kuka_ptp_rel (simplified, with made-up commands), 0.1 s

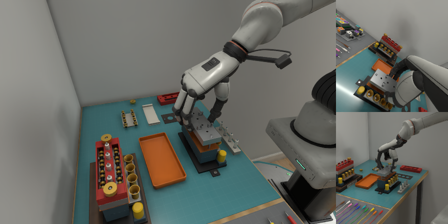R joints 0 -12 126 2 34 -25, 551 44 117, 1 0 -100, 99 15 1, 48, tips 21 32 176, 33 101 178, 9 101 178, -15 61 80, -31 59 72. Torso joints 415. Base. Camera 713 451 462, -13 -80 -59, -99 15 1

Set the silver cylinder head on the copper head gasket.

PTP_REL {A1 0.01, A2 0.16, A3 0.23, A4 0.27, A5 -0.44, A6 -0.06}
GRIP(32.6)
